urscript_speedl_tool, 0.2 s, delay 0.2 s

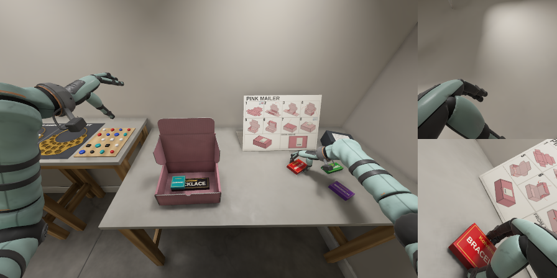R 440 527 451, 0 100 0, -54 0 84, 50, tips 14 10 105, 18 74 107, 3 72 105. L -268 161 383, 17 71 69, -17 71 -69, 81, tips 13 10 103, 18 -89 104, 3 -89 105. Base. Camera 544, 0 62 78, 100 0 0

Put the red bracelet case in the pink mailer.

speedl(in_tool([0.041, 0.017, -0.114, 0.03, 0.00, 0.02]), a=5) # right
rq_move(144) # right
set_thumb([0.000, 0.000, 0.000]) # right
set_index([0.000, 0.000, 0.000]) # right
set_middle([0.000, 0.000, 0.000]) # right
speedl(in_tool([0.000, 0.000, 0.000, 0.00, 0.00, 0.00]), a=5) # left
rq_move(0) # left
set_thumb([0.000, 0.000, 0.000]) # left
set_index([0.000, 0.000, 0.000]) # left
set_middle([0.000, 0.000, 0.000]) # left
set_base([0.000, 0.000, 0.00])
